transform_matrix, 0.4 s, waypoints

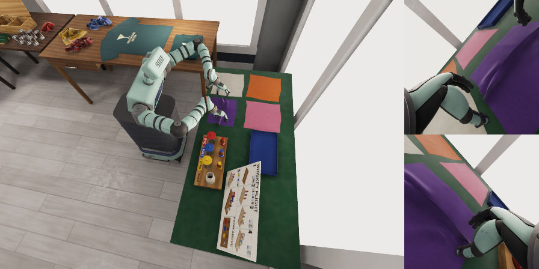R 622 -64 31, 0 0 -100, 100 -6 0, 50, tips 12 7 105, 18 70 105, 4 71 105. L 604 160 38, 2 0 -100, -100 6 -2, 60, tips 13 -3 104, 18 -76 105, 3 -76 105. Base. Camera 699 -796 1129, -15 47 -87, 98 19 -6
right matrix: 0.062 0.998 0.003 0.622 0.998 -0.062 0.001 -0.064 0.001 0.003 -1.000 0.031; gripper: 0.050; thumb: 0.012 0.007 0.105; index: 0.018 0.070 0.105; middle: 0.004 0.071 0.105
left matrix: -0.062 -0.998 0.017 0.604 -0.998 0.062 -0.002 0.160 0.001 -0.017 -1.000 0.038; gripper: 0.060; thumb: 0.013 -0.003 0.104; index: 0.018 -0.076 0.105; middle: 0.003 -0.076 0.105
base: 0.000 0.000 0.000

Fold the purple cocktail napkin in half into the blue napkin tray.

right matrix: 0.062 0.998 0.003 0.622 0.998 -0.062 0.001 -0.065 0.001 0.002 -1.000 0.039; thumb: 0.012 0.007 0.104
left index: 0.018 -0.075 0.105
